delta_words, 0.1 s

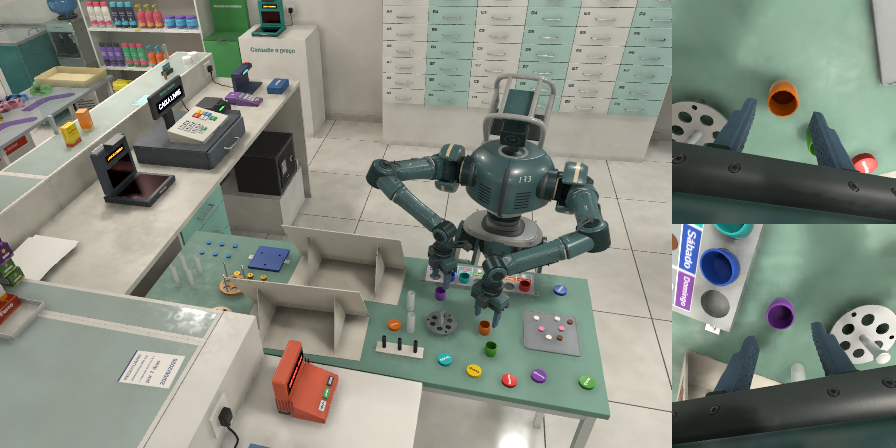R 290 1243 1327, 0 100 1, 39 1 -92, 58. L 412 1267 1165, 0 100 0, 62 0 -78, 58. Base. Camera 1335, -3 60 80, 100 6 0

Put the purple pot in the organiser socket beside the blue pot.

R right 6 down 21 away 8 tipaway 0 L right 0
